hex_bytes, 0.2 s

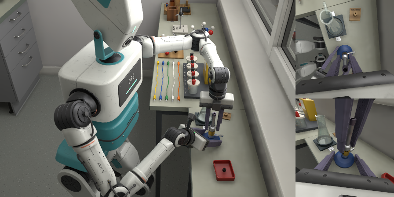R 265 951 994, 66 52 54, 63 0 -78, 82. L 266 892 995, 0 100 0, 99 0 -15, 35. Base. Camera 967, -1 60 80, 100 1 0

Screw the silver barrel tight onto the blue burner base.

800800800800800800704800800800800800800FFA800800800
